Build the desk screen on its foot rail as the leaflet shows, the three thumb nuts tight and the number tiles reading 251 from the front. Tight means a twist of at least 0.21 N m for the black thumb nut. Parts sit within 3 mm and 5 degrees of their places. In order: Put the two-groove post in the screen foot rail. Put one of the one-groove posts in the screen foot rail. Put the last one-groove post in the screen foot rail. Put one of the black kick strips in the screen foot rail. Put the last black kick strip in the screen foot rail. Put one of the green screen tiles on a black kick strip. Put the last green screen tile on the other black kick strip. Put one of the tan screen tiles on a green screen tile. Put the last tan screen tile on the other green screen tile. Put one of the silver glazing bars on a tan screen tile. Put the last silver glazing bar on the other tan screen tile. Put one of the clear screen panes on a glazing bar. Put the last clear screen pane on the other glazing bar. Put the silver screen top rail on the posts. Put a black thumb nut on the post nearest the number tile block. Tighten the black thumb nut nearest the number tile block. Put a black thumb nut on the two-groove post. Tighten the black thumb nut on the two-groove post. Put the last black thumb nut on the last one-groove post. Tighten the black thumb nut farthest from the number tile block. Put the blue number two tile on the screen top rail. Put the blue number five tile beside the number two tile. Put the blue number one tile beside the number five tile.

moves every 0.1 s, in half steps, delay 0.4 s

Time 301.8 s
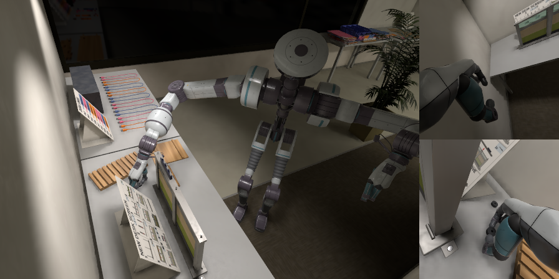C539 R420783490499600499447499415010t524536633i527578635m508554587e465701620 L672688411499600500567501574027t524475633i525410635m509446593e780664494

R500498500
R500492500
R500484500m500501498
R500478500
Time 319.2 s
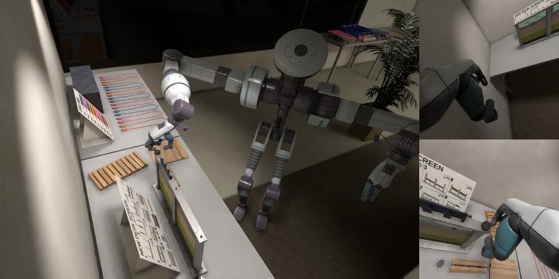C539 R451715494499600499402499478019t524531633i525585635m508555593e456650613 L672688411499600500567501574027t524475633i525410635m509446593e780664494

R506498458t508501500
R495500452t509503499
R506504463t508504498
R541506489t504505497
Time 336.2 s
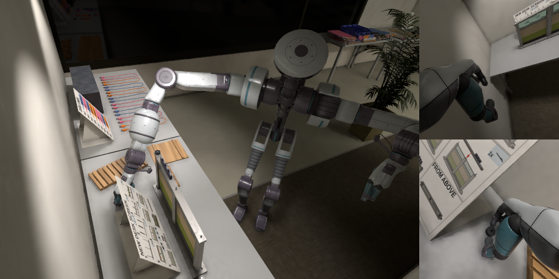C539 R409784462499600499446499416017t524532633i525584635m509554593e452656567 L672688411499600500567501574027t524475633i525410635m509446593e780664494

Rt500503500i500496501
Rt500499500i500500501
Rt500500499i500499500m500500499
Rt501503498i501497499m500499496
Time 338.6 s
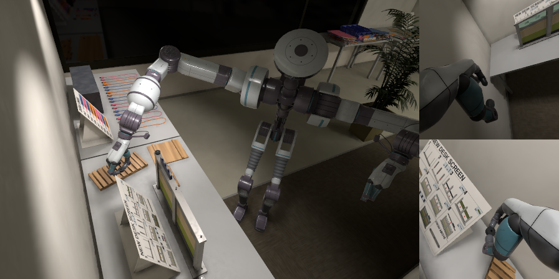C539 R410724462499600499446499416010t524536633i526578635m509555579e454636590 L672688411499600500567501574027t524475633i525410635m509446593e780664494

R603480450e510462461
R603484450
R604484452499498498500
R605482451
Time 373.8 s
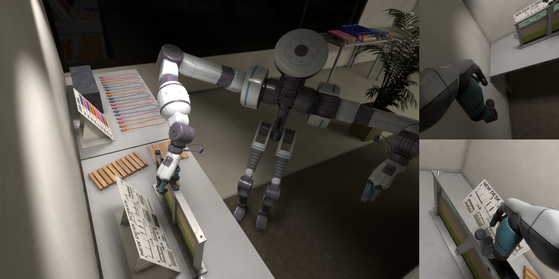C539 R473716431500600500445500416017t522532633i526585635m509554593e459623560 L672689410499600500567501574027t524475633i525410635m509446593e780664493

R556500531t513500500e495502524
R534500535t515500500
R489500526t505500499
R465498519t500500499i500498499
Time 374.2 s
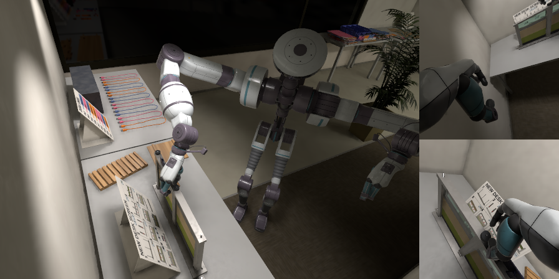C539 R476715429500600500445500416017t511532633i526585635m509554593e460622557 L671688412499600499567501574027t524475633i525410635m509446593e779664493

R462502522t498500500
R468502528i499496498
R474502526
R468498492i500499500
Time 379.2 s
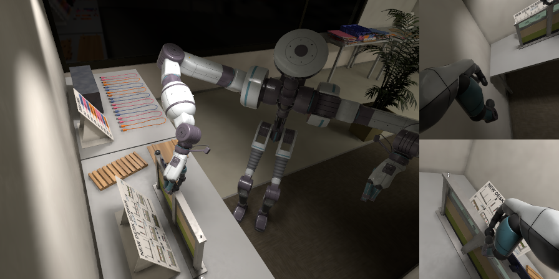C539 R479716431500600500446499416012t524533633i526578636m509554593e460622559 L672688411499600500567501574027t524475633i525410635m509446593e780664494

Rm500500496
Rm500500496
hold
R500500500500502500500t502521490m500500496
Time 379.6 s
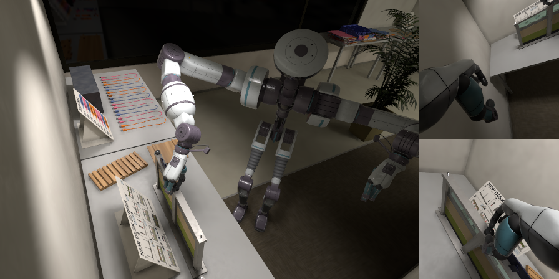C539 R479716432500600500446500416009t526536633i530577635m509554587e460622559 L672688411499600500567501574027t524475633i525410635m509446593e780664494

R500500500500516500500
R500502500500530500500t503520490m500501497e507494475
R500502500502540499500
R500502500502542499500
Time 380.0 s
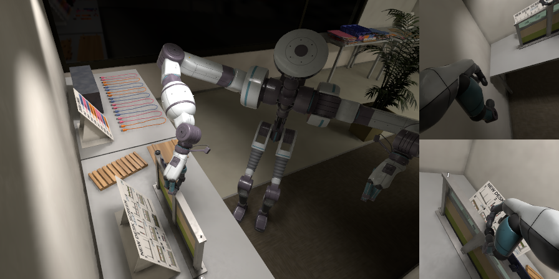C539 R479716432500600499445499416008t525537633i536575635m509554583e460622559 L672688411499600500567501574027t524475633i525410635m509446593e780664494

R498502501502542499500t507520490i494481488m500501498
R498502501500542500500e515490459
R496502502503544501500
R493502505502544499500
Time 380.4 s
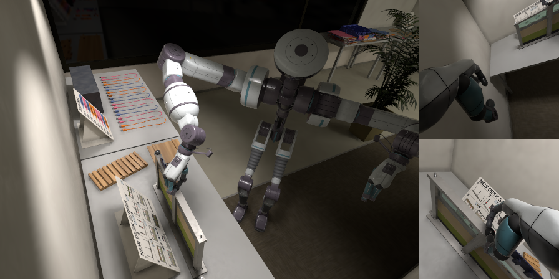C539 R479716432500600499427499432007t521538633i536575635m509555580e462620553 L672688411499600500567501574027t524475633i525410635m509446593e780664494

R492502508502544499500t509518491
R493502509502542499500
R493502509503530501500
Re502504490
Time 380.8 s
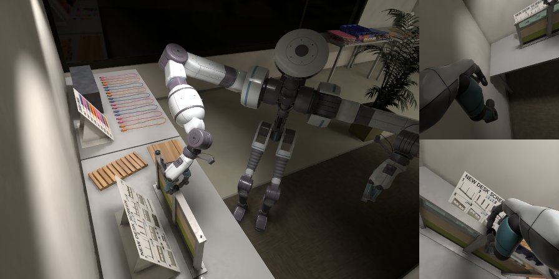C539 R480716431500600499411499455006t521539632i534575635m509556578e465618545 L672688411499600500567501574027t524475633i525410635m509446593e780664494

hold
Rt510518491
hold
hold
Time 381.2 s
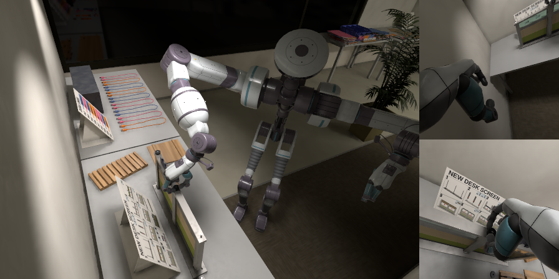C539 R480716431499600499404499472006t522539632i534575636m509556578e468616539 L672689410499600500567501574027t524475633i525410635m509446593e780664494

Rt507514494i497482488
Rt502505498i498494497
Rt499500500i499500500
Rt498499500i499501500
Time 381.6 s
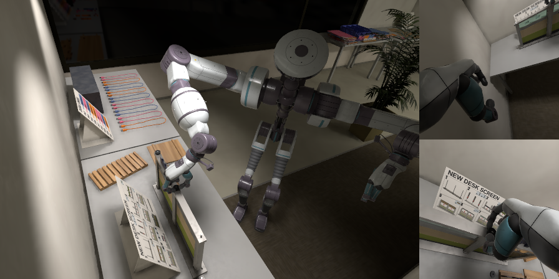C539 R480716431499600500404499472006t524539632i534575636m509556578e468617539 L672688411499600500567501574027t524475633i525410635m509446593e780664494

Rt499499500i500502500
Rt499499500
Rt499497500i499505500m500499504
Rt499492502i496508499m500499507
Rt499489502i493512499m500500507
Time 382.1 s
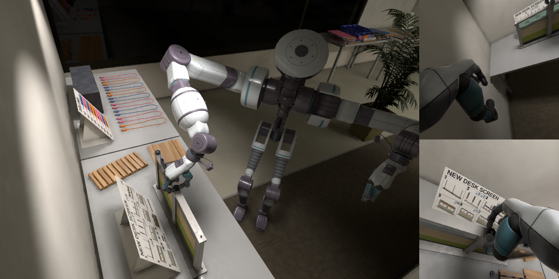C539 R480716432499600500404499473008t525537632i534576636m509556578e468617539 L672688411499600500567501574027t524475633i525410635m509446593e780664493

Rt500491501i494508499m500500508
Rt500498500m500500507
Ri497500500m500500506
Rm500500503
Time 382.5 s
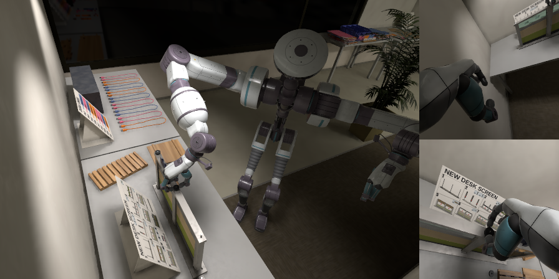C539 R479716433499600500404499474017t524531633i532583636m509555583e467617540 L672688411499600500567501574027t524475633i525410635m509446593e780664493

hold
hold
R500460500
R500420500
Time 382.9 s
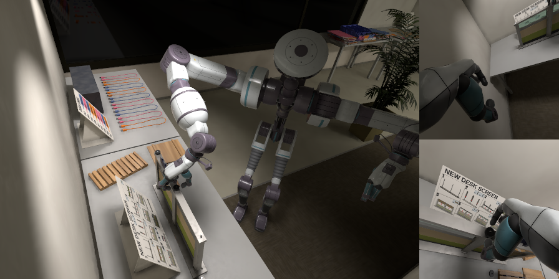C539 R479716432499600500404499473025t524527634i526589635m509555592e467617540 L672688411499600500567501574027t524475633i525410635m509446593e780664494

R500390500e507460532
R501402502
R500436500
R499476498
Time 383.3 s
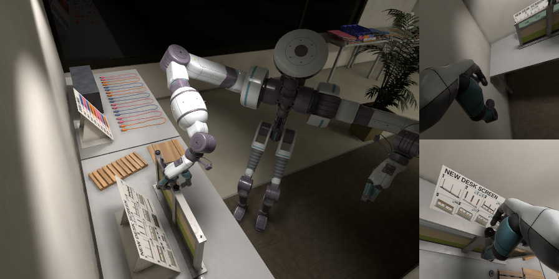C539 R479712432499600500404499473024t524527634i525589635m509554592e468614542 L672688411499600500567501574027t524475633i525410635m509446593e780664494

hold
hold
hold
B500499497
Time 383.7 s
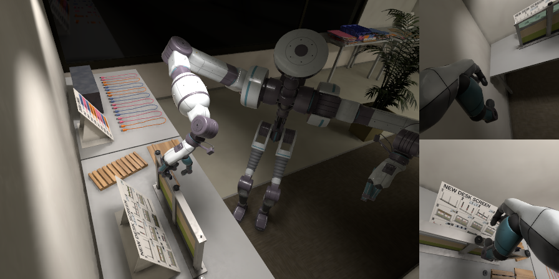C539 R479695433499600500404499474024t524527634i525589635m509554592e469609546 L672688411499600500567501574027t524475633i525410635m509446593e780664494

B500497489
B501494476
B501491462
B501488449
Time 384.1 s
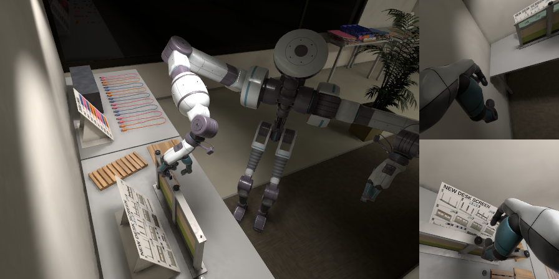C539 R479695432499600500404499474024t524527634i525589635m509554592e469609546 L672688411499600500567501574027t524475633i525410635m509446593e780664493

B501485439
B502482431
B502481424
B501480419
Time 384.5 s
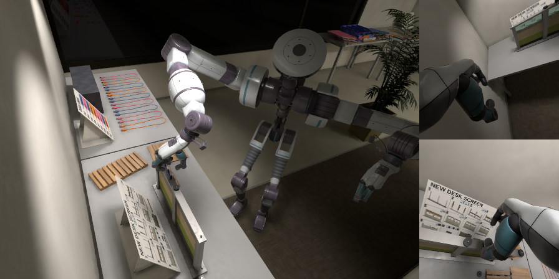C539 R467695445499600500402499481024t524527634i525589635m509554592e464609561 L657688409498600500572501569027t524475633i525410635m509446593e768664481

B501479416
B501479417
B502480419
B501481424
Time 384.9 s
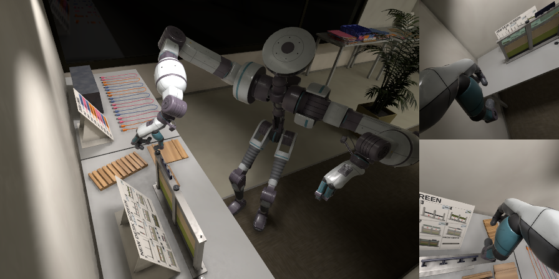C539 R437695481499600500400499500024t524527634i525589635m509554592e457609598 L617688408499600500584501554027t524475633i525410635m509446593e738664456

B501483431
B501485440
B502488450
B501491462
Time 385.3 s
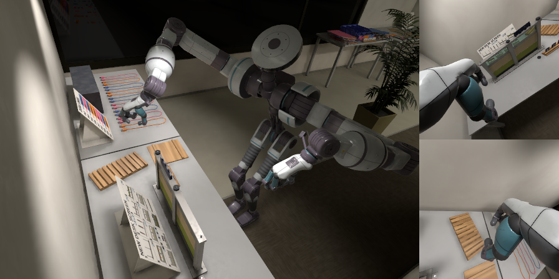C539 R412695530500600500403500523024t524527634i525589635m509554592e459609639 L571688418499600500594501533027t524475633i525410635m509446593e701664437

B501494475
B500497488
hold
hold
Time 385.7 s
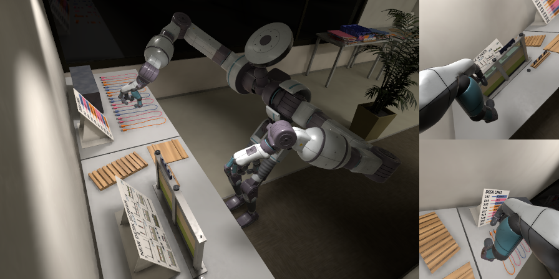C539 R403695567500600500408500539024t524527634i525589635m509554592e465609664 L541688431499600500599501517027t524475633i525410635m509446593e675664429

hold
hold
hold
L467516525500502500500t500499500i500501500
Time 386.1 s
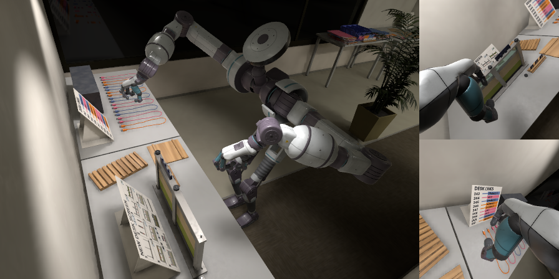C539 R402695575500600500409500542024t524527634i525589635m509554592e466609668 L535688434499600500599501514027t524475633i525410635m509446593e671664428

L434534549500506500500
L413546563500508500500t500496499i500503499m500500498
L411546564500508500500t500499500i500500501m500499500
L412544565499508502500t500497500i500502500m500500499
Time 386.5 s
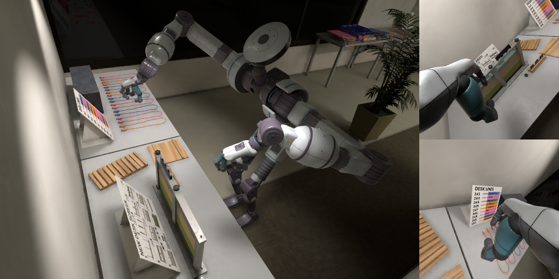C539 R401695574500600500409499542024t524527634i525589635m509554592e466609667 L535688434499600501599501514027t524475633i525410635m509446593e670663428

L415544564499508502500t500500501i500500501m500500501e404472473
L417544565501508503500e402470476
L415544564501508503500t500501500
L415544564499508502500
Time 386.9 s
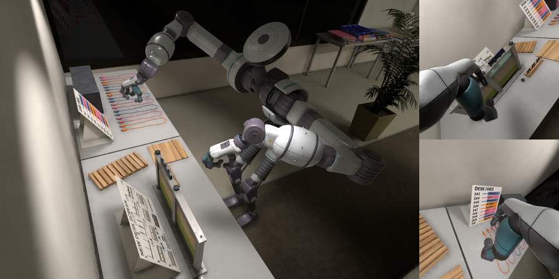C539 R401695574499600500409499542024t524527634i525589635m509554592e466609667 L518697447500600501600500509024t524472633i525411635m509445592e653657421

L413544563499506502500
L412544565501506503500e384488494
L415546564501508503500e386488498
L422556559501508503500
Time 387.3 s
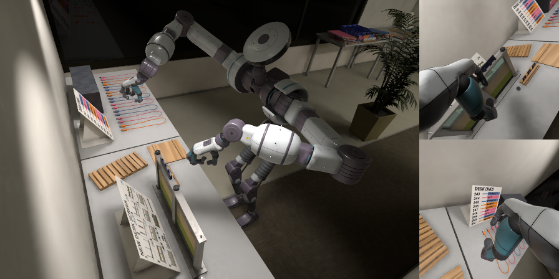C539 R402695574499600500409499542024t524527634i525589635m509554592e466609667 L502706459500600501600500504023t524472633i525412635m509446593e632652416

L434570549499506502500
L457590532
L478604516e462540500
L494614503501500503500e477546501
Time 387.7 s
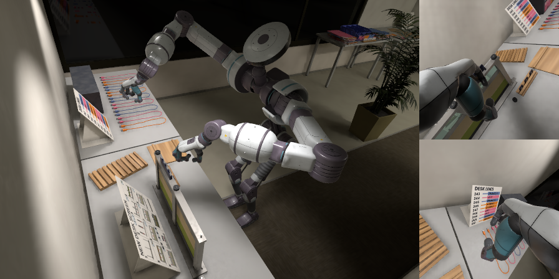C539 R402695574499600500409499542024t524527634i525589635m509554592e466609667 L485715472500600501600500498023t524472633i525412635m509446593e609650415

L497614501e484552501
L498616499e483556502
L499620502e483556502
L497616501e482556504
